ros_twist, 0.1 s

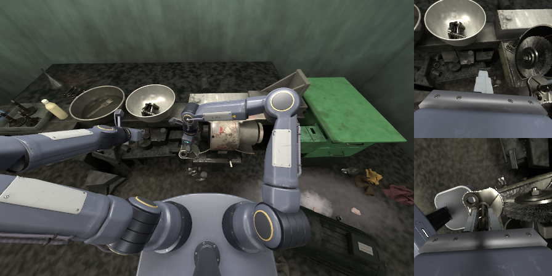R 409 93 229, -9 14 -99, 97 -21 -12, 24. L 452 326 296, 66 -12 -74, -18 -98 1, 0. Base. Head 0 56. Camera 44 2 849, 56 0 -83, 0 -100 0

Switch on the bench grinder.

right_twist: {linear: {x: 0.006, y: 0.004, z: -0.004}, angular: {x: 0.00, y: 0.00, z: 0.00}}
right_gripper: {position: 0.000}
left_twist: {linear: {x: 0.000, y: 0.000, z: 0.000}, angular: {x: 0.00, y: 0.00, z: 0.00}}
left_gripper: {position: 0.000}
cmd_vel: {linear: {x: 0.000, y: 0.000}, angular: {z: 0.00}}
head: {pan: 0.00, tilt: 0.00}
